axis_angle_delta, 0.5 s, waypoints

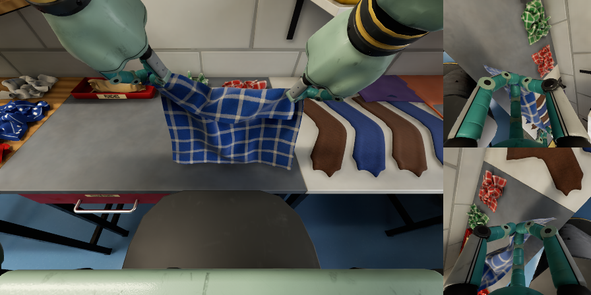R 371 -155 1031, 57 -4 -82, -82 3 -57, 0, tips 0 -10 143, 7 2 141, -3 5 141. L 372 121 1063, 58 -4 -82, 82 6 57, 0, tips 0 7 144, 8 2 142, -6 -7 143. Base. Head 0 52. Camera 99 0 1207, 62 0 -78, 0 -100 0

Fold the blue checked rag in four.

right position: 0.6 0.1 -4.5; rotation: 0.00 0.99 0.12 3.4; gripper: 1.7; thumb: 0.0 1.9 -1.3; index: -2.3 -1.2 -1.9; middle: 2.0 -1.6 -1.8
left position: 1.1 0.6 -3.8; rotation: 0.08 1.00 -0.03 4.0; gripper: 2.1; thumb: 0.0 -2.0 -1.4; index: -2.7 0.9 -2.1; middle: 2.4 1.7 -2.1
base: 0.0 0.0 0.0
